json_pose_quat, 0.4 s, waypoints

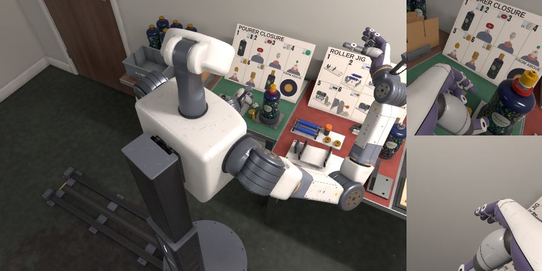R 614 -157 1393, 8 99 13, 100 -7 -5, 96, tips 15 -12 123, 21 106 124, 4 106 125, -13 107 122, -28 104 102. L 530 162 963, 67 -33 -66, -45 -89 -2, 28, tips 15 -17 125, 15 -77 125, 7 -43 74, -10 -41 65, -22 -40 59. Base. Camera -311 -470 2012, 40 49 -78, 72 -69 -6
{"right": {"position": [0.614, -0.157, 1.393], "rotation": [0.524, -0.498, -0.435, -0.537], "gripper": 0.096, "thumb": [0.015, -0.012, 0.123], "index": [0.021, 0.106, 0.124], "middle": [0.004, 0.106, 0.125], "ring": [-0.013, 0.107, 0.122], "little": [-0.028, 0.104, 0.102]}, "left": {"position": [0.530, 0.162, 0.963], "rotation": [0.090, 0.885, -0.216, 0.403], "gripper": 0.028, "thumb": [0.015, -0.017, 0.125], "index": [0.015, -0.077, 0.125], "middle": [0.007, -0.043, 0.074], "ring": [-0.010, -0.041, 0.065], "little": [-0.022, -0.040, 0.059]}, "base": [0.000, 0.000, 0.000]}

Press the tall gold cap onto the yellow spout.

{"left": {"position": [0.512, 0.183, 0.884], "rotation": [0.105, 0.874, -0.228, 0.416], "index": [0.015, -0.077, 0.126], "ring": [-0.010, -0.041, 0.066], "little": [-0.021, -0.039, 0.060]}}
